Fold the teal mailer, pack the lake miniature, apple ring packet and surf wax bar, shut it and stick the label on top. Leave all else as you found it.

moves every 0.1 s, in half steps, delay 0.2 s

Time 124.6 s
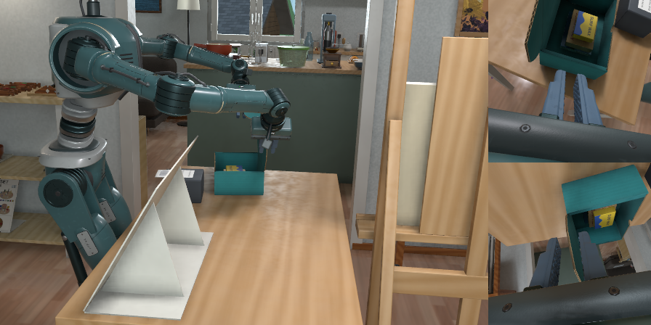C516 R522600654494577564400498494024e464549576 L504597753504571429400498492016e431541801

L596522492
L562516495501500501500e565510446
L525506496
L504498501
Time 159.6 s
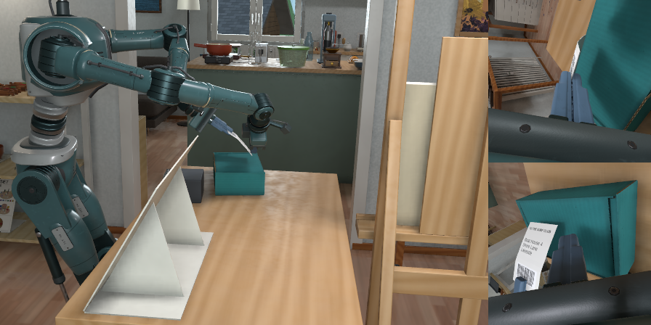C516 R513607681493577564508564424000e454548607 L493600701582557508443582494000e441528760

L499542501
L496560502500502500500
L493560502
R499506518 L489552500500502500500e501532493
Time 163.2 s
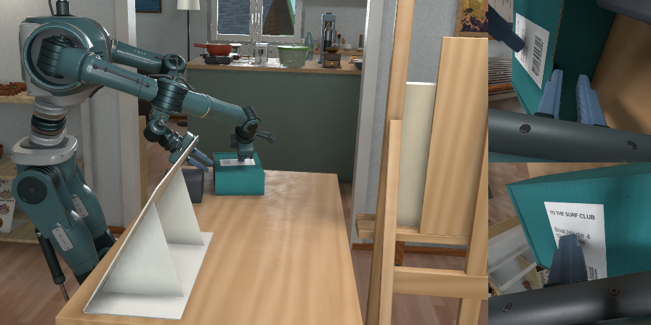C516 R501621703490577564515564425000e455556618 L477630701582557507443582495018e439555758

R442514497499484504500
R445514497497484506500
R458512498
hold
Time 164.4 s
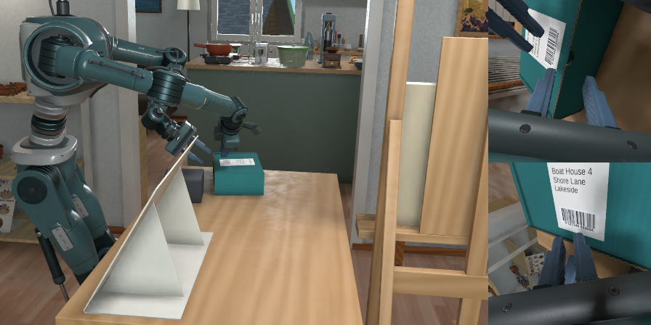C516 R489612694486581557520559422021e454545603 L472619707575566506434575494043e437543770

R518458402477514498500e483442451 L488452568497500538500e455422576
R519458405477512498500e480448454 L486454567495500537500e451430566
R520458403477512495500 L488452568497500535500
R517462412479512496500 L488458560498500534500
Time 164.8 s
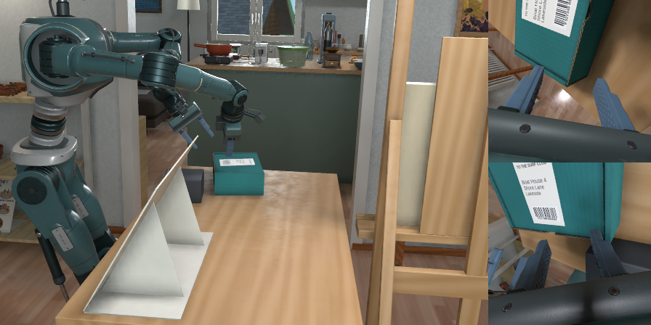C516 R493603674493589545513545412057e451533592 L469610721555583505417555493060e429527786

R510476443487508499500 L491472538498500523500
R505492477
L500502503500500503500
hold
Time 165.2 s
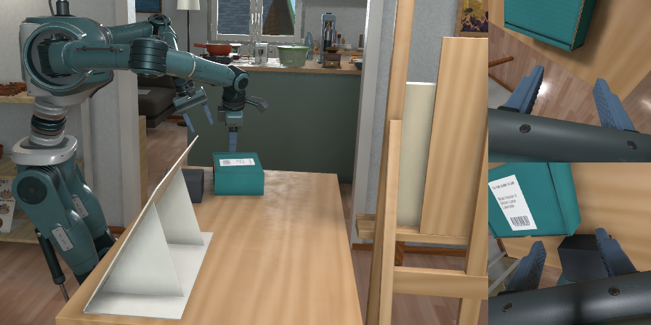C516 R496597659497594535508535407061e447528587 L468602731538592503408539492060e422521793

hold
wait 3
L499500499
hold
hold
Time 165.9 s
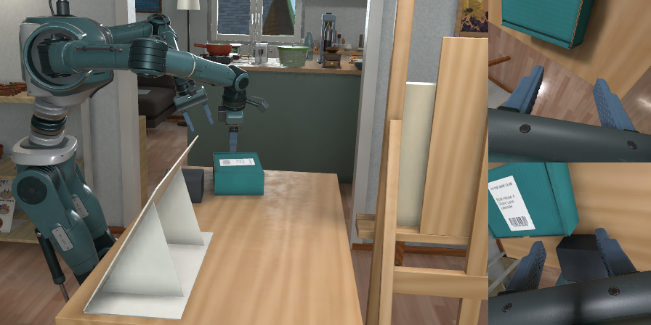C516 R496597659497594534508535407061e447528587 L468602731537593503408537492060e422521793

hold
hold
hold
hold
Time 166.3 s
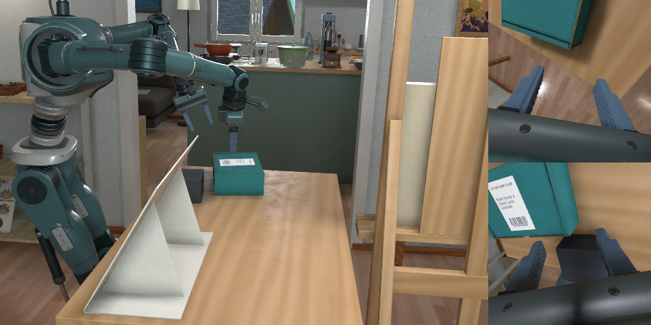C516 R496597659497594535508535407061e447528587 L467602731537593503408537492060e422521793

hold
hold
hold
hold
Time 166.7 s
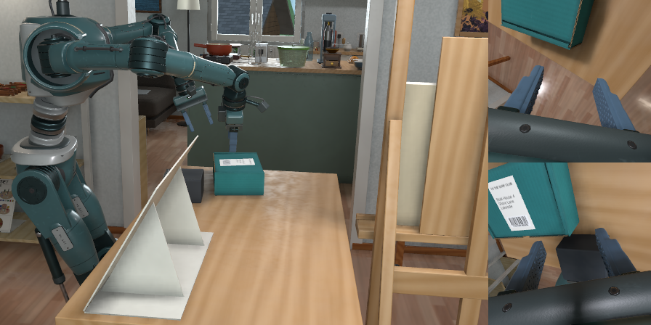C516 R496597659497594535508535407061e447528587 L467602731537593503408537492060e422521793

done
